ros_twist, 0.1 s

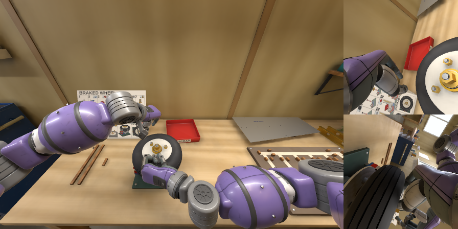R 427 67 988, 95 18 -24, -18 98 1, 11, tips 15 28 125, 15 65 125, 7 43 74, -10 40 66. L 555 95 1028, 33 23 -92, -75 65 -11, 9, tips 15 -30 125, 15 -64 125, 6 -44 74, -10 -40 66. Base. Head 0 34. Camera 164 0 1359, 83 0 -56, 0 -100 0

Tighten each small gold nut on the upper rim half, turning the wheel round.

right_twist: {linear: {x: 0.000, y: 0.000, z: 0.000}, angular: {x: 0.00, y: 0.00, z: 0.00}}
right_gripper: {position: 0.009}
right_thumb: {thumb_x: 0.000, thumb_y: 0.030, thumb_z: 0.000}
right_index: {index_x: 0.004, index_y: -0.029, index_z: -0.002}
right_middle: {middle_x: 0.000, middle_y: 0.000, middle_z: 0.000}
right_ring: {ring_x: 0.000, ring_y: 0.000, ring_z: 0.000}
left_twist: {linear: {x: 0.000, y: 0.000, z: 0.000}, angular: {x: 0.00, y: 0.00, z: 0.00}}
left_gripper: {position: 0.009}
left_thumb: {thumb_x: 0.000, thumb_y: 0.000, thumb_z: 0.000}
left_index: {index_x: 0.000, index_y: 0.000, index_z: 0.000}
left_middle: {middle_x: 0.000, middle_y: 0.000, middle_z: 0.000}
left_ring: {ring_x: 0.000, ring_y: 0.000, ring_z: 0.000}
cmd_vel: {linear: {x: 0.000, y: 0.000}, angular: {z: 0.00}}
head: {pan: 0.00, tilt: 0.00}
